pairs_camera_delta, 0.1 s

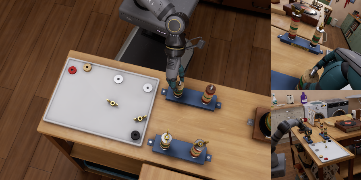R 150 -19 1111, 33 55 77, -51 79 -34, 17, tips 13 19 104, 13 60 105, 5 37 56. Base. Camera 1107, -2 -40 -92

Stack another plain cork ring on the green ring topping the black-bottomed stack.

position x=+1 y=+2 z=+5 grip=+2 thumb thumb_x=+0 thumb_y=-2 thumb_z=+0 index index_x=+0 index_y=+2 index_z=+0 middle middle_x=+0 middle_y=+0 middle_z=+0 | base forward=+0 left=+0 turn_left=+0.0
